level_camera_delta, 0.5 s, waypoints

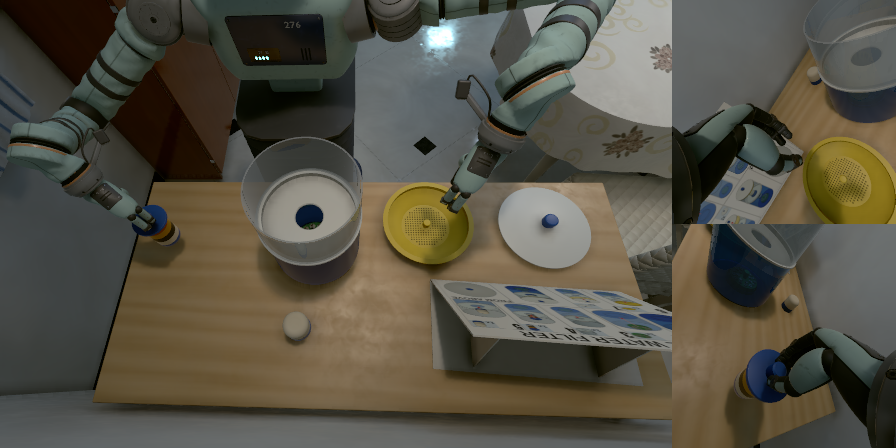R -418 616 297, -4 99 9, 76 9 -65, 16, tips 13 25 104, 17 54 105, 3 52 105. L 183 520 292, -5 98 18, 41 -15 90, 25, tips 13 -21 104, 18 -58 105, 4 -58 105. Base. Camera 783, -3 91 41, 100 4 0

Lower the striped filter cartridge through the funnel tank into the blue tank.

R566398500501510499484t501515495i500489497m501494498 L501501500500500500501t500500500m500500500 B500500500
